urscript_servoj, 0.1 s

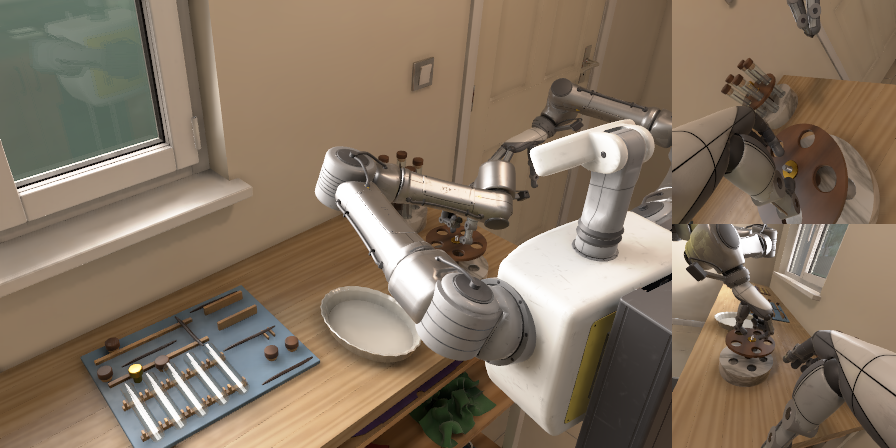R joints 59 85 -49 93 142 -76 -45, 560 -367 1025, -24 28 -93, 35 92 18, 104, tips 9 -10 133, 25 112 135, 6 113 135, -11 113 131. L joints 98 20 -87 119 58 -93 109, 506 -138 964, 2 13 -99, -98 18 1, 18, tips 16 -27 123, 17 -75 124, 7 -47 80, -11 -44 71. Torso joints 669. Base. Camera -424 741 1799, 73 -42 -54, -51 -86 -1
servoj([1.0372, 1.4749, -0.8622, 1.6225, 2.4798, -1.3183, -0.7913]) # right
rq_move(0) # right
set_thumb([0.009, -0.010, 0.133]) # right
set_index([0.025, 0.112, 0.135]) # right
set_middle([0.006, 0.113, 0.135]) # right
set_ring([-0.011, 0.113, 0.131]) # right
servoj([1.7179, 0.3449, -1.5228, 2.0810, 1.0152, -1.6155, 1.9090]) # left
rq_move(210) # left
set_thumb([0.016, -0.027, 0.123]) # left
set_index([0.017, -0.075, 0.124]) # left
set_middle([0.007, -0.047, 0.080]) # left
set_ring([-0.011, -0.044, 0.071]) # left
set_torso([0.669])
set_base([0.000, 0.000, 0.0000])

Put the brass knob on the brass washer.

set_middle([0.007, 0.113, 0.135]) # right
servoj([1.7347, 0.3531, -1.4983, 2.0829, 1.0424, -1.6247, 1.8973]) # left
set_middle([0.007, -0.047, 0.079]) # left
set_base([0.000, 0.000, -0.0002])
